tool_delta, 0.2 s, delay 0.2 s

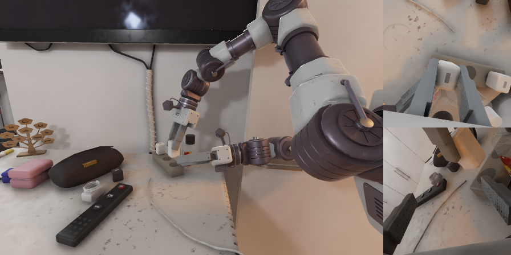R -20 248 529, -99 16 -1, 7 49 87, 103. L -61 229 582, -33 92 -22, -55 0 84, 27. Camera 320, 1 26 97, 100 -2 0

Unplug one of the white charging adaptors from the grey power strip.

R493505500499497503501 L511504512498501502473
